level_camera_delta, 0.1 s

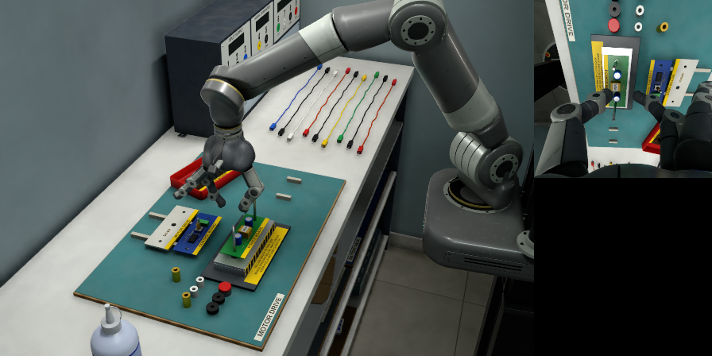R -88 814 1135, 0 100 0, -93 0 36, 33, tips 0 -29 176, 30 122 160, 0 27 178, -30 122 160. Base. Camera 992, -1 55 83, 100 1 0

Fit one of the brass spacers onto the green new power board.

R463498478500500500490t500503499i500501499m500495499r500501498 B500500500
